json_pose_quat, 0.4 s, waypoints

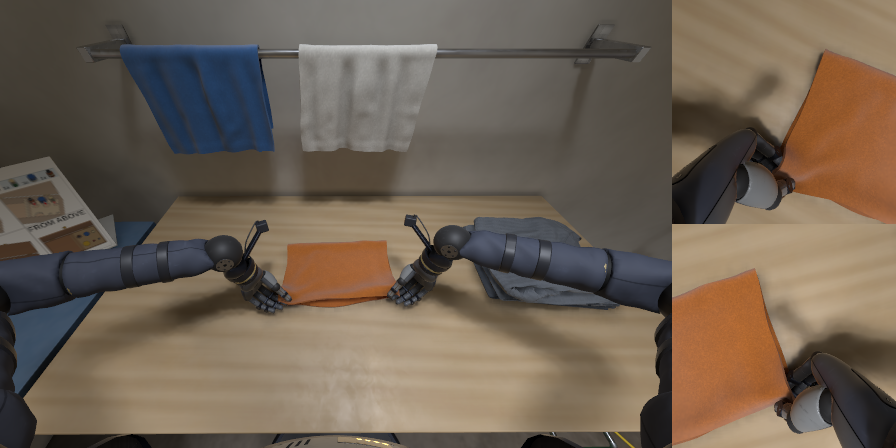R 419 -150 831, -36 68 -64, 46 -46 -76, 0, tips 14 42 123, 22 53 126, 4 51 124, -13 52 121, -29 55 110. L 405 133 830, -26 -73 -64, -39 -53 76, 0, tips 15 -39 124, 23 -53 126, 4 -52 125, -12 -52 122, -28 -54 110. Base. Head 0 46. Camera 131 0 1395, 70 0 -72, 0 -100 0
{"right": {"position": [0.419, -0.150, 0.831], "rotation": [0.422, -0.853, -0.299, 0.063], "gripper": 0.000, "thumb": [0.014, 0.042, 0.123], "index": [0.022, 0.053, 0.126], "middle": [0.004, 0.051, 0.124], "ring": [-0.013, 0.052, 0.121], "little": [-0.029, 0.055, 0.110]}, "left": {"position": [0.405, 0.133, 0.830], "rotation": [0.424, 0.873, -0.239, -0.031], "gripper": 0.000, "thumb": [0.015, -0.039, 0.124], "index": [0.023, -0.053, 0.126], "middle": [0.004, -0.052, 0.125], "ring": [-0.012, -0.052, 0.122], "little": [-0.028, -0.054, 0.110]}, "base": [0.000, 0.000, 0.000], "head": [0.001, 0.801]}

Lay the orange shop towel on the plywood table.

{"right": {"gripper": 0.023, "thumb": [0.015, 0.029, 0.124], "index": [0.021, 0.065, 0.125], "middle": [0.005, 0.068, 0.125], "ring": [-0.013, 0.064, 0.122], "little": [-0.029, 0.067, 0.110]}, "left": {"position": [0.406, 0.133, 0.830], "gripper": 0.023, "thumb": [0.015, -0.028, 0.124], "index": [0.021, -0.064, 0.126], "middle": [0.004, -0.066, 0.125], "ring": [-0.012, -0.065, 0.122], "little": [-0.027, -0.067, 0.109]}}
